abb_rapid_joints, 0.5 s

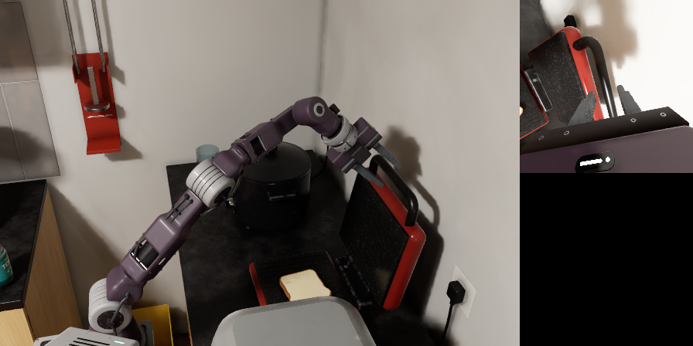R joints -1 38 44 48 -53 62 -53, 743 104 1292, 74 0 -68, 68 0 74, 46. Camera 234 -841 1936, 19 83 -53, 98 -22 0
MoveAbsJ [-1.4,38.3,43.7,47.8,-53.0,61.6,-52.8], vmax, fine, tool0;
g_MoveTo 46.2;

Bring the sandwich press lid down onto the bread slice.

MoveAbsJ [-3.0,43.2,42.8,43.6,-54.9,59.9,-53.7], vmax, fine, tool0;
